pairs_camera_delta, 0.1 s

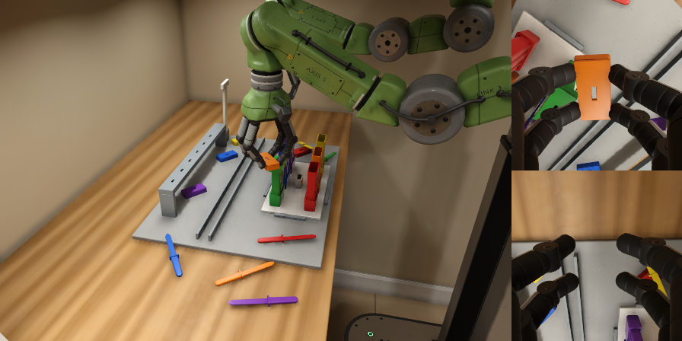R 73 -224 1234, 1 87 49, 97 11 -21, 32, tips 18 -24 147, 18 24 146, -18 24 147, -18 -24 147. L 21 -27 835, 0 87 49, -93 18 -32, 22, tips 19 15 146, 18 -23 146, -18 -20 146, -18 18 146. Base. Camera 549, 0 -87 -49

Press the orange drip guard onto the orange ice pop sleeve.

R: position x=+0 y=+0 z=+0 rotation rx=+0.0 ry=+0.0 rz=+0.1 grip=+1 thumb thumb_x=+0 thumb_y=+0 thumb_z=+0 index index_x=+0 index_y=+0 index_z=+0 middle middle_x=+0 middle_y=+0 middle_z=+0 ring ring_x=+0 ring_y=+0 ring_z=+0 | L: position x=+41 y=-22 z=+32 rotation rx=+0.0 ry=+12.2 rz=+6.8 grip=-14 thumb thumb_x=+0 thumb_y=-20 thumb_z=-10 index index_x=+0 index_y=+29 index_z=-12 middle middle_x=+0 middle_y=+33 middle_z=-16 ring ring_x=+0 ring_y=-30 ring_z=-14 | base forward=+0 left=+0 turn_left=+0.0
